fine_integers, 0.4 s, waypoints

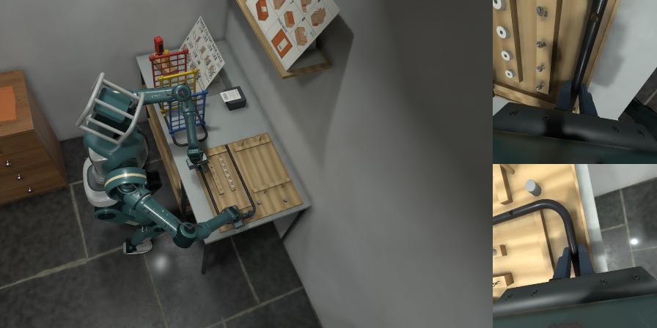R 560 -332 31, 38 16 -91, 13 -98 -12, 15. L 417 10 31, 19 8 -98, -97 -13 -20, 16. Base. Camera 153 -960 1854, 25 45 -86, 95 -26 14
55951,-33186,3097,-29330,-1598,-5899,1528,41681,975,3120,-22243,19402,-1281,1580,0,0,0

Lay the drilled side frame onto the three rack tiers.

54884,-34130,8836,-29543,-1700,-5543,48,40354,-55,8529,-22587,19410,-1229,0,9,-3,-3
